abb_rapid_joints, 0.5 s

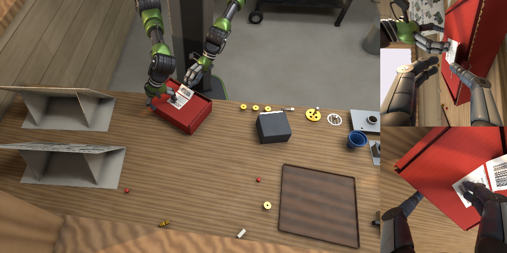R joints -4 4 88 -30 -87 -99, 497 -223 85, -2 16 -99, -23 96 16, 77, tips 0 -48 146, 12 46 147, -12 47 147. L joints -37 -14 95 9 -48 -16, 434 -94 120, 64 -72 -27, -18 20 -96, 21, tips 0 20 146, 12 -18 147, -12 -18 147. Torso joints 828. Base. Camera 1211 -173 1057, -51 4 -86, 16 99 -4
T_ROB_R: MoveAbsJ [-4.3,4.1,88.4,-30.4,-87.0,-98.6], vmax, fine, tool0;
T_ROB_R: g_MoveTo 77.0;
T_ROB_R: Set_thumb [0.0,-47.6,145.5];
T_ROB_R: Set_index [11.5,46.3,146.6];
T_ROB_R: Set_middle [-11.5,46.6,146.6];
T_ROB_L: MoveAbsJ [-36.7,-13.7,95.1,9.1,-47.9,-15.9], vmax, fine, tool0;
T_ROB_L: g_MoveTo 21.0;
T_ROB_L: Set_thumb [0.0,20.3,145.9];
T_ROB_L: Set_index [11.5,-17.7,146.7];
T_ROB_L: Set_middle [-11.5,-18.0,146.9];
Set_torso [827.6];
Set_base [0.0,0.0,0.0];

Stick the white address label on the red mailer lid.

T_ROB_R: MoveAbsJ [-5.8,3.8,86.6,-32.6,-86.5,-96.3], vmax, fine, tool0;
T_ROB_R: g_MoveTo 62.3;
T_ROB_R: Set_thumb [0.0,-33.9,144.5];
T_ROB_R: Set_index [11.5,36.9,147.6];
T_ROB_R: Set_middle [-11.5,35.3,147.7];
T_ROB_L: MoveAbsJ [-37.3,-10.9,94.9,8.2,-50.5,-14.6], vmax, fine, tool0;
T_ROB_L: g_MoveTo 22.3;
T_ROB_L: Set_thumb [0.0,21.6,146.7];
T_ROB_L: Set_index [11.5,-17.8,146.7];
T_ROB_L: Set_middle [-11.5,-18.0,146.8];
Set_torso [826.6];
Set_base [0.1,0.0,0.0];
